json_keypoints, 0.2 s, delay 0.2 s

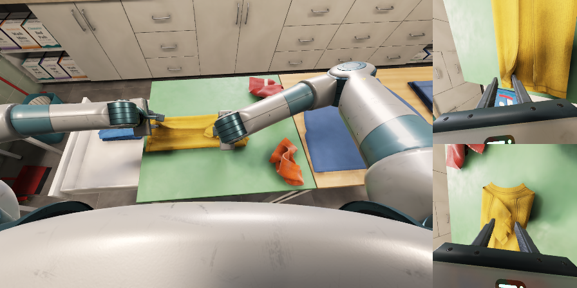R 476 -28 863, 47 3 -88, -88 -5 -47, 56. L 539 273 859, 51 3 -86, -85 -11 -51, 40. Base. Head 0 63. Camera 118 2 1468, 45 0 -89, 0 -100 0
{"right": {"points": [419.8, -31.6, 968.9, 509.9, -26.2, 881.2, 443.1, -29.8, 845.2]}, "left": {"points": [477.7, 268.7, 961.7, 514.0, 269.2, 843.5, 564.8, 275.8, 874.2]}, "base": [0.0, 0.0, 0.000], "head": [-0.001, 1.101]}

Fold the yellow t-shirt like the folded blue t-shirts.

{"right": {"points": [451.4, -29.7, 977.7, 519.2, -25.1, 871.7, 446.0, -29.7, 851.9]}, "left": {"points": [485.5, 269.7, 968.6, 506.0, 270.6, 846.6, 560.7, 274.6, 870.5]}, "base": [0.0, -0.1, 0.000]}
